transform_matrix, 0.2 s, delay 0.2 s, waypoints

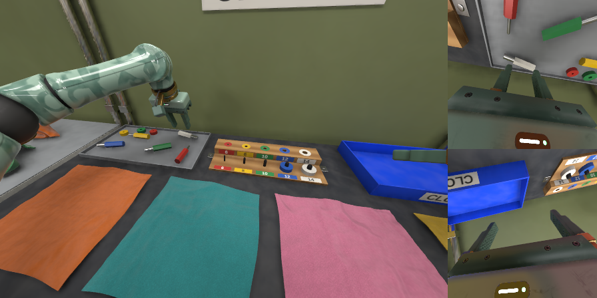R 645 -274 130, 74 34 -58, -37 93 8, 110. L 692 342 76, 34 3 -94, -11 99 0, 43. Base. Head 20 36. Camera 287 30 316, 76 28 -58, 34 -94 0
right matrix: -0.563 -0.368 0.740 0.645 -0.152 0.926 0.345 -0.274 -0.812 0.082 -0.577 0.130; gripper: 0.110
left matrix: -0.934 -0.107 0.340 0.692 -0.102 0.994 0.032 0.342 -0.342 -0.004 -0.940 0.076; gripper: 0.043
base: 0.000 0.000 0.000
head: 0.351 0.622

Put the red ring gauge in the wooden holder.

right matrix: -0.567 -0.364 0.739 0.645 -0.152 0.928 0.340 -0.274 -0.810 0.080 -0.581 0.130
left matrix: -0.934 -0.112 0.339 0.693 -0.105 0.994 0.040 0.428 -0.341 0.002 -0.940 0.076
base: 0.000 -0.001 0.000
